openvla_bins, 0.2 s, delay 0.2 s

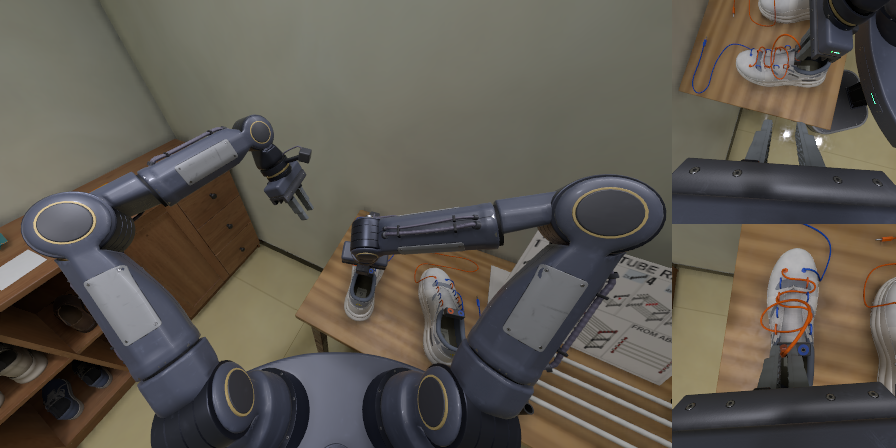R 79 118 651, 7 40 91, 98 15 -14, 8. L -81 -35 603, 42 69 59, -30 72 -63, 28. Base. Head 0 49. Camera 1538, 0 -66 -75

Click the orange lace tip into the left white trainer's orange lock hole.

127 131 130 128 128 128 0 128 128 128 128 128 128 65 128 128 128 128 128
